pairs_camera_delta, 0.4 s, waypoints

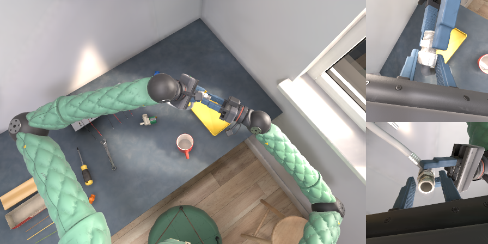R 88 -88 838, -89 -44 11, -33 48 -81, 44. L 61 -103 842, 59 -1 81, -39 87 30, 32. Base. Camera 1125, 0 -30 -96

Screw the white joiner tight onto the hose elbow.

R: position x=+0 y=+0 z=+0 rotation rx=-0.1 ry=-0.3 rz=+0.1 grip=-44 | L: position x=+0 y=+0 z=+0 rotation rx=+0.1 ry=+0.0 rz=-0.1 grip=-32 | base forward=+0 left=+0 turn_left=+0.0
